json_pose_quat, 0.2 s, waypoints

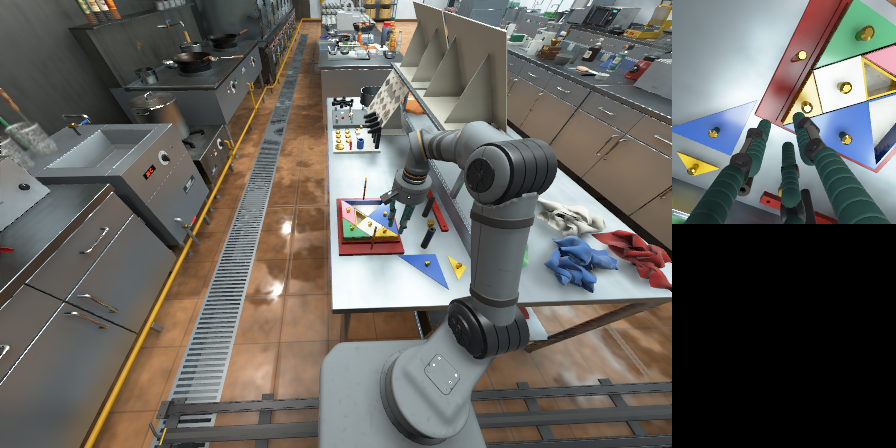R 518 -60 937, 0 1 -100, 34 94 1, 33. Base. Camera 19 166 1512, 66 -2 -75, -3 -100 0
{"arm": {"position": [0.518, -0.060, 0.937], "rotation": [0.000, 0.170, 0.985, 0.005], "gripper": 0.033}, "base": [0.000, 0.000, 0.000]}

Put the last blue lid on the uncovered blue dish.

{"arm": {"position": [0.473, -0.107, 0.918], "rotation": [-0.003, -0.046, 0.999, 0.001]}, "base": [0.000, -0.001, 0.000]}
